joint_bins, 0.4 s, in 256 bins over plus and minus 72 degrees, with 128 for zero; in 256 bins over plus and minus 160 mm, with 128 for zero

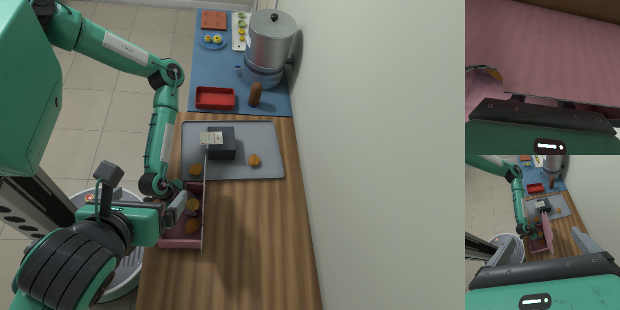R joints 46 63 -11 127 -66 85 -29, 441 -247 560, 21 72 -66, 98 -12 18, 110. L joints 54 11 -108 94 14 -78 -75, 496 -39 24, 59 1 -81, 0 100 1, 48. Torso joints 763. Base. Camera 540 -466 1043, 8 54 -84, 100 -1 9

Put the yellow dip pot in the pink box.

128 128 128 128 128 128 128 255 128 128 128 127 128 129 128 149 128 128 128 128
